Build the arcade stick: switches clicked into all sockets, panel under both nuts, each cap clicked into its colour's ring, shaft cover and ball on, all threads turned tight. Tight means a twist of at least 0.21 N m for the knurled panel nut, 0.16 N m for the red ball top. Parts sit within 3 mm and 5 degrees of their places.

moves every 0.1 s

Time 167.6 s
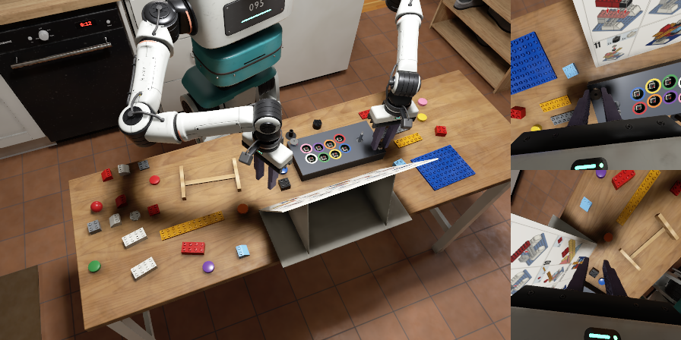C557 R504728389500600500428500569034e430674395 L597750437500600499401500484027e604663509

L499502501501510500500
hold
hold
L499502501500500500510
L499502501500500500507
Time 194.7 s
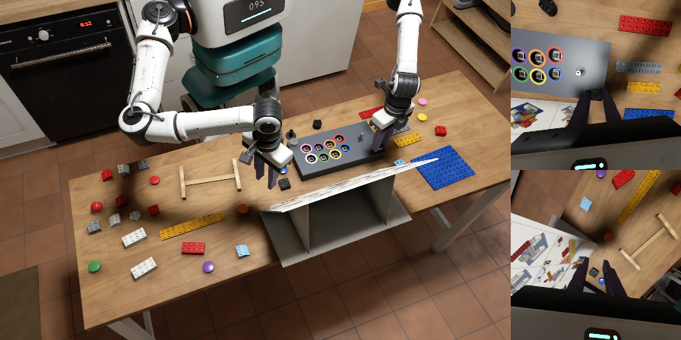C557 R504728390500600500428500569034e430674395 L596751437500600501588500548027e604661508

L500500498499555500500
L500500498499555500500
L499500498499554500500
L499500498499554500500
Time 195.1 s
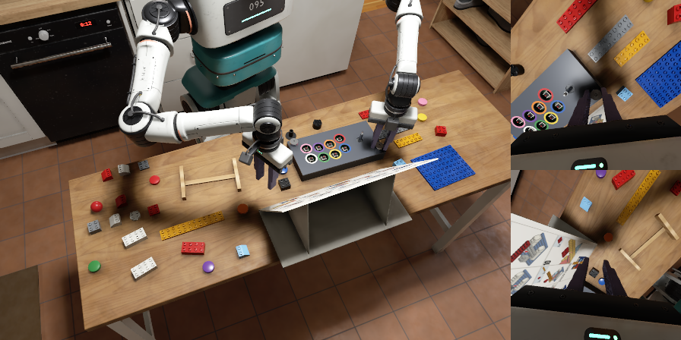C557 R504728389500600500428500569034e430674395 L597751437500600500594500467027e604662509

L499500498500555501500
L499500499500555501500e500499500
L499500499499554500500
L499500499500554500500
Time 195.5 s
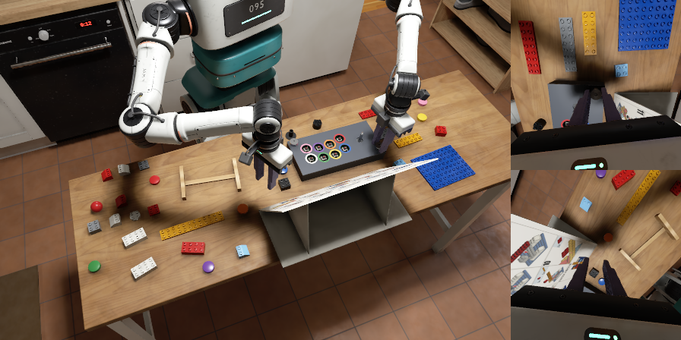C557 R504728389500600500428500570034e430675395 L597751437500600500539500408027e604662509

L499500499500555500500
L499500499500555500500
L499500499500554500500e499499498
L499500499500554501500
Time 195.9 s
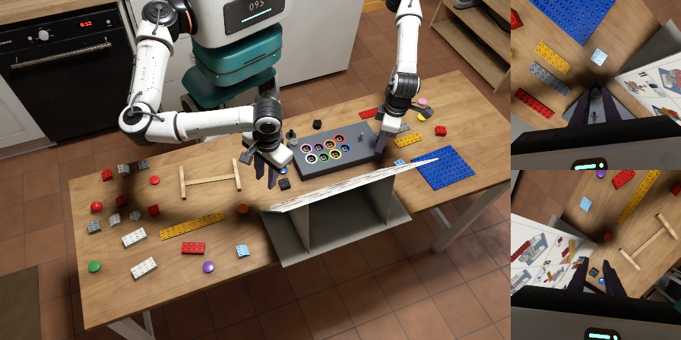C557 R504728389500600500428500569034e430674395 L597751437500600500458500409027e604663509

L499501499500555501500
L499501499499555500500
L499501499499555500500
L499501499500551500500
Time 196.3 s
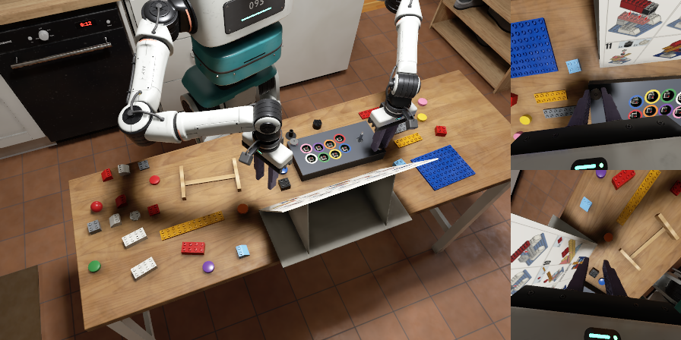C557 R504728389500600500428500569034e430674396 L597751437500600500405500470027e604663509

L499501499500531500500
L499501500500511500500
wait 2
L499500500500501500510
L499500500500501500508
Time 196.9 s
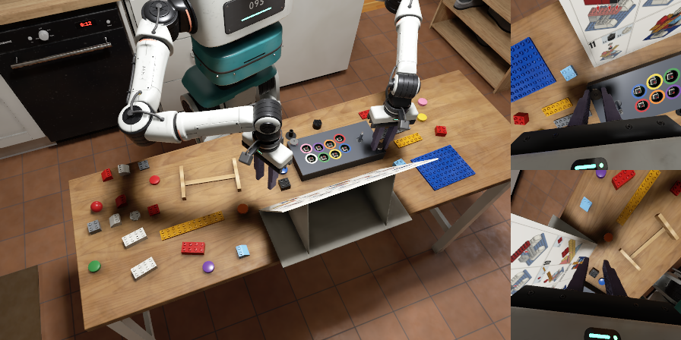C557 R504728389500600500428500570034e430674396 L597751437500600500401500488027e604664509

hold
hold
hold
hold
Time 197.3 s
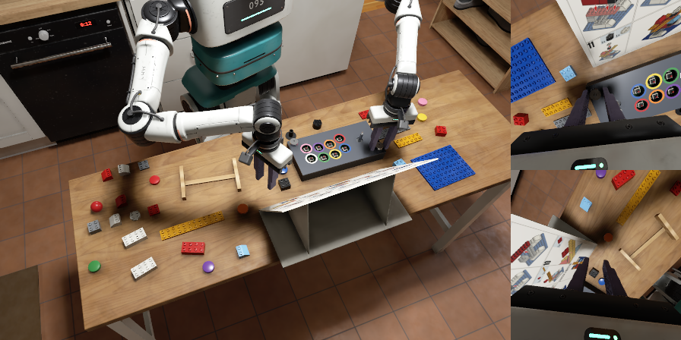C557 R504728389500600500428500570034e430674396 L596751437500600500401500489034e604664509

L500501500500496500500
L500500500500478500500
L500500500500459500500
L501500500500451500500
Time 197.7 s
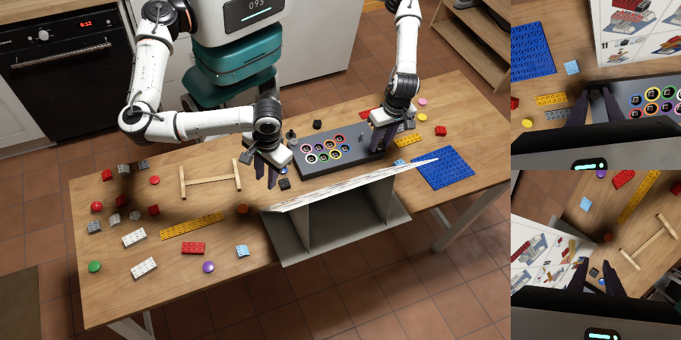C557 R504728389500600500428500570034e430674396 L596751437500600500410500457035e604664509

L500500500500450500500
L500500500500449500500
L500500500500449500500
L500500500500450500500e500497500
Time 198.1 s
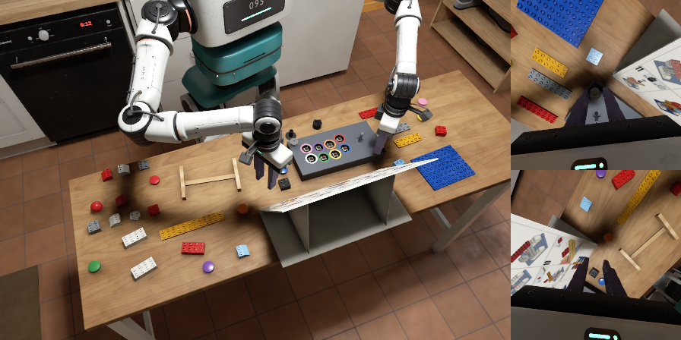C557 R504728389500600500428500570034e430674396 L596751437500600500466500406035e604664509

L500500500500450500500
L500499500500449500500
L500500500500449500500
L500500500500450500500
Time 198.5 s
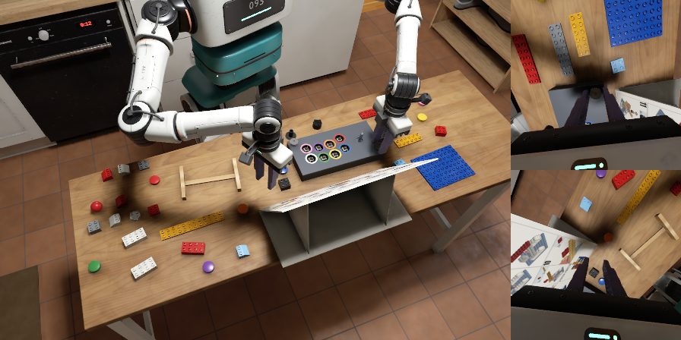C557 R504728389500600500428500569034e430674396 L596751437500600500542500409035e604664509

L500500500500453500500
L500500500500471500500
hold
L500500500500499500500
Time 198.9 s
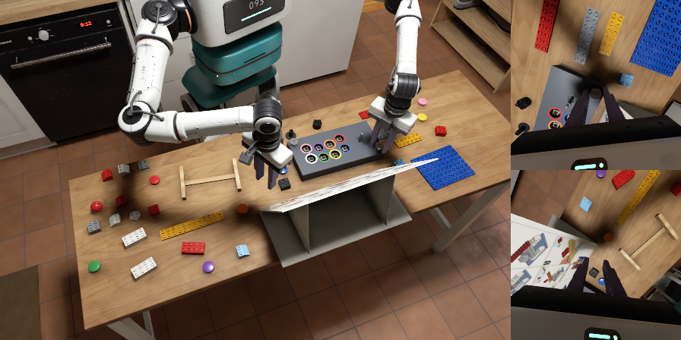C557 R504728389500600500428500569034e430674396 L596751437500600500577500436034e604664509

L500500500500500500466
hold
hold
hold
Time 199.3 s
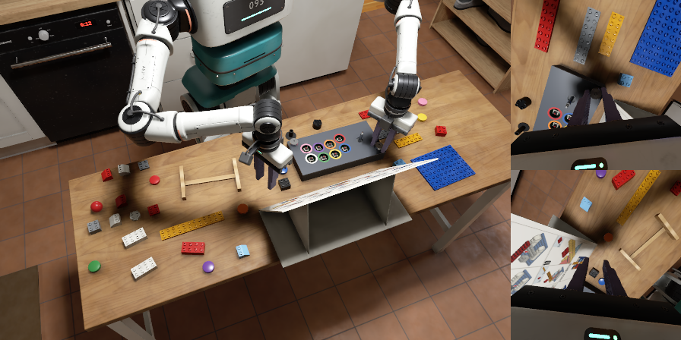C557 R504728389500600500428500570034e430674396 L596751437500600500577500436027e604664509

hold
hold
L500500500500522500500
L500500500499543500500e501497502
L500500500499550500500
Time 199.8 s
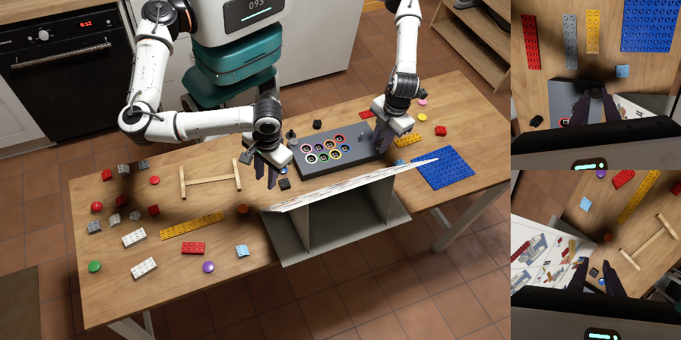C557 R504728389500600500428500569034e430674396 L596751437500600500545500411027e604664509

L501500500500551500500
L500500500500552500500
L500500499500551500500
L500500499500551500500
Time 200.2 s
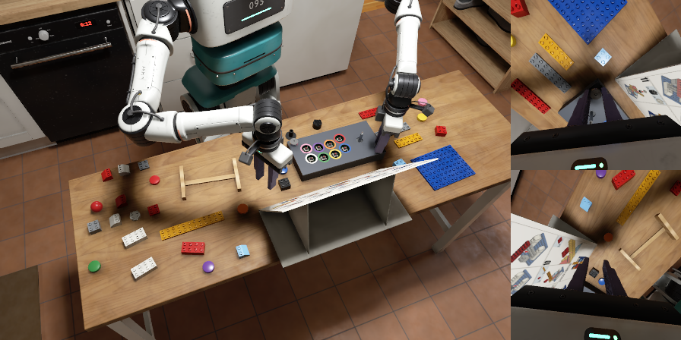C557 R504728389500600500428500569034e430674395 L596751437500600500470500405028e604664509

L500500499500552500500
L499500499499551500500
L499500499499551500500e500497499
L499500499500552500500
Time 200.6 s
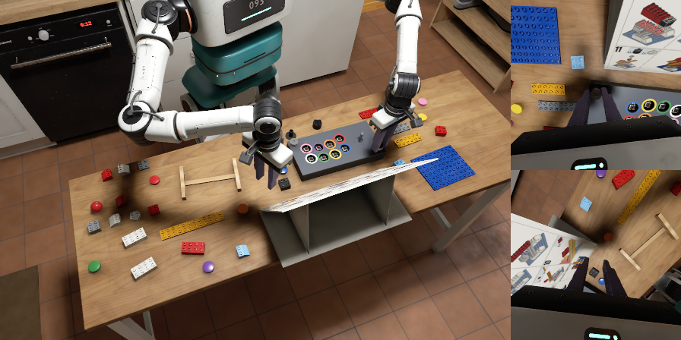C557 R504728389500600500428500569034e430674396 L597751437500600500411500454027e604664509

L499500499500548500500
L499500500500529500500
L499500500500510500500
hold
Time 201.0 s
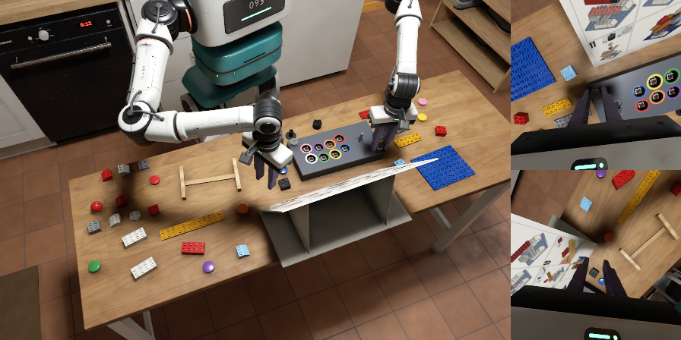C557 R504728389500600500428500569034e430674396 L597751437500600500401500488027e604664509

hold
L499500500500501501510
L499500500500501501507
hold
hold
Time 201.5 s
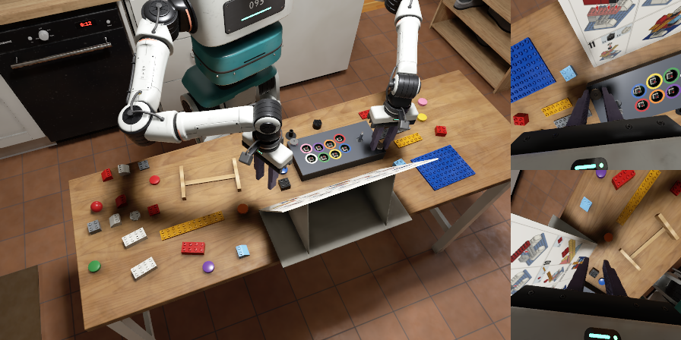C557 R504728389500600500428500570034e430674396 L596751437500600500401500488036e604664509

L500500500
hold
R497496499 L500492500
R492488496 L498478500500499500500
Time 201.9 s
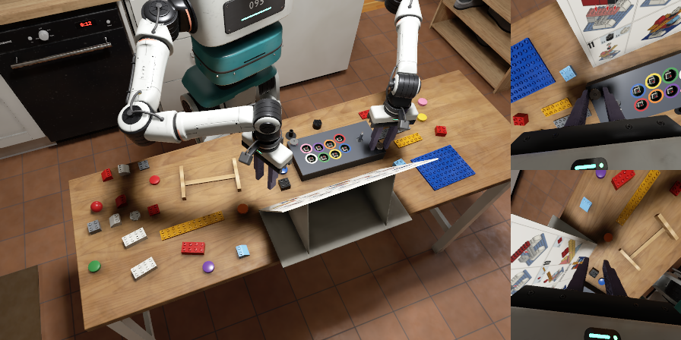C557 R504727389500600500428500570034e430673396 L596750437499600500401499489034e604663509

R482485491 L493468499500499499509
R469490484 L485466497500499499500
R459496479 L474475495500498500500
R455500478 L463490493
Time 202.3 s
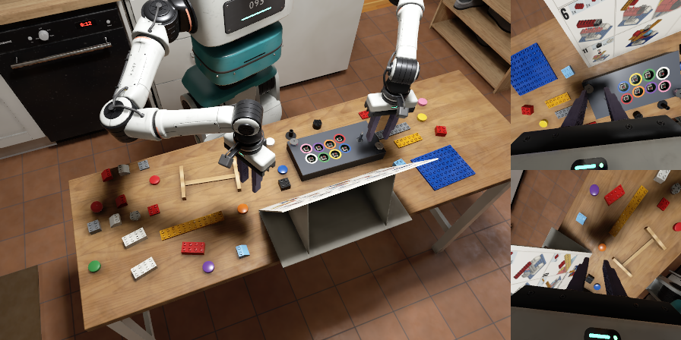C557 R491723383500600500428500569034e419671397 L589737435500600500401500486043e604657508

R457502479 L454501491500498500500
R462504481 L448508490
R471508486 L444511489500498501500e483502472
R483513491 L444511489500498501500
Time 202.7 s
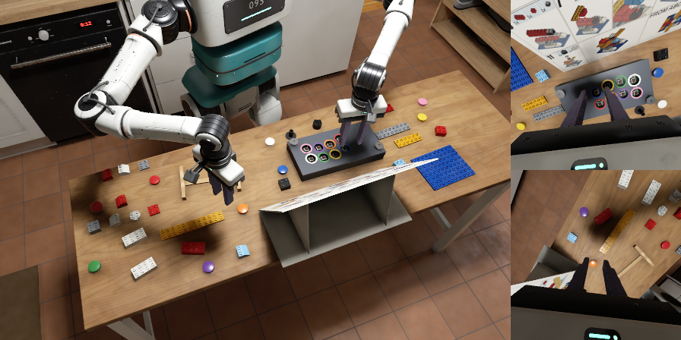C557 R474725375500600500428500569034e405670401 L567739431500600500401500483043e598658498

R493512496 L445511489500498500500
L444511489500498500500
R500501500 L444511489500498501500
L444511490500498501500
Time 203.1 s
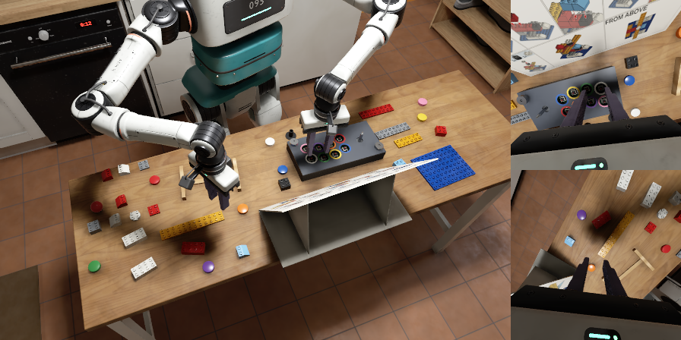C557 R473728374500600500428500569034e403670401 L542744426500600500402500480043e586661484

L447512490
L451514491499499500500
L462515493
L477517496500499501500
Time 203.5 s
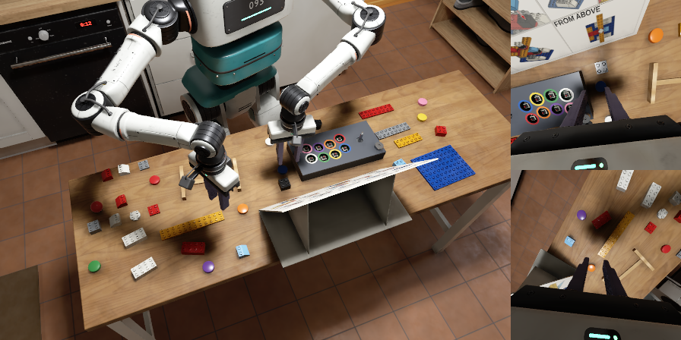C557 R473728374500600500428500569034e403670401 L521750422500600500402500478043e572665474

L490513497
L497506499
L500501500499500500500
hold
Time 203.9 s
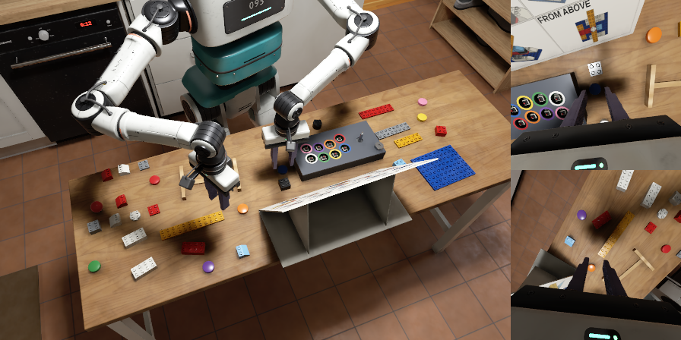C557 R473728374500600500428500569034e403670401 L518754422500600500403500478043e570668473

hold
Re502505499 L501507500
L502514500
L502516501
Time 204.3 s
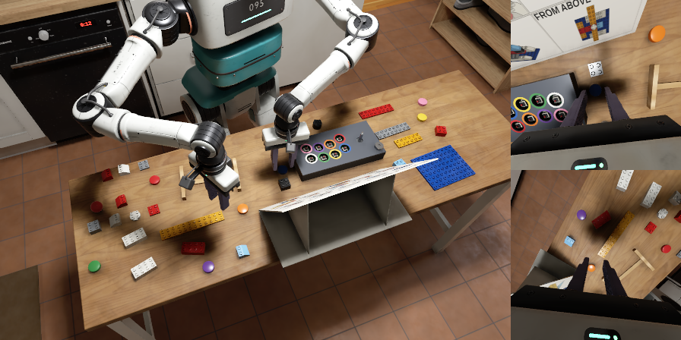C557 R473728374500600500428500569034e404672401 L519757422500600500403500478043e570670473

L501513500
L500510500
L500506500
L500503500
